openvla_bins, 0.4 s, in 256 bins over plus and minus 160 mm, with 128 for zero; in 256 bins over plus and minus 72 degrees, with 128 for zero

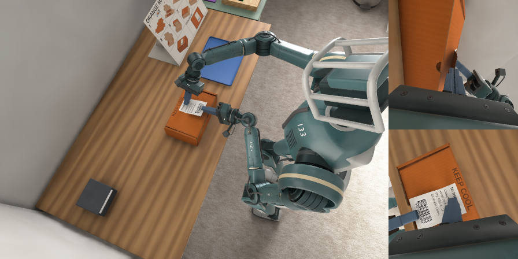R -35 -127 1230, -20 72 67, -84 -48 26, 0. L 46 -91 1204, -89 -25 39, -24 -46 -85, 0. Base. Camera 1171, -6 -40 -91

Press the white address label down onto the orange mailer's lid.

128 128 129 128 128 128 0 128 128 128 128 128 128 26 128 128 128
